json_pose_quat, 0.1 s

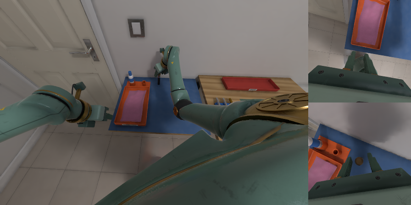R 612 -378 96, 47 2 -88, 3 -100 -1, 47. L 414 25 172, 22 -31 -92, -59 -80 13, 26. Base. Camera 131 -39 557, 50 -31 -81, -53 -85 0
{"right": {"position": [0.612, -0.378, 0.096], "rotation": [0.007, -0.971, -0.011, -0.240], "gripper": 0.047}, "left": {"position": [0.414, 0.025, 0.172], "rotation": [0.118, 0.936, -0.293, 0.157], "gripper": 0.026}, "base": [0.000, 0.000, 0.000]}

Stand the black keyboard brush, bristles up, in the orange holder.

{"right": {"position": [0.611, -0.377, 0.068], "gripper": 0.045}, "left": {"rotation": [0.119, 0.936, -0.293, 0.157]}}
